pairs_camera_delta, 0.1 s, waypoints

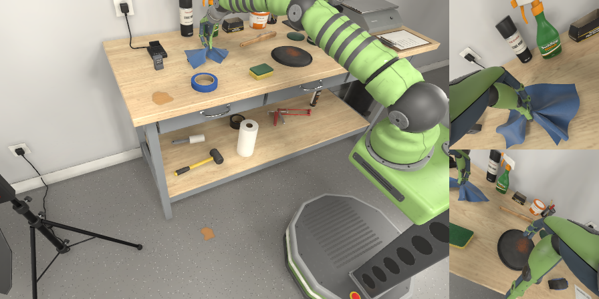R 370 -502 1126, -6 68 73, -44 -68 59, 118, tips 15 -28 141, 23 110 144, 6 110 144. L -77 -487 1229, -7 67 74, 63 61 -49, 0, tips 14 -21 147, 22 -37 142, 4 -36 141. Camera 1545, 6 -68 -74

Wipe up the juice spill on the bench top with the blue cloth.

R: position x=+0 y=+0 z=+0 rotation rx=+0.0 ry=-0.1 rz=+0.1 | L: position x=+11 y=-58 z=-100 rotation rx=+2.4 ry=-2.4 rz=-0.3 grip=-1 thumb thumb_x=+3 thumb_y=-36 thumb_z=-3 index index_x=-7 index_y=+17 index_z=-11 middle middle_x=+1 middle_y=+8 middle_z=-5
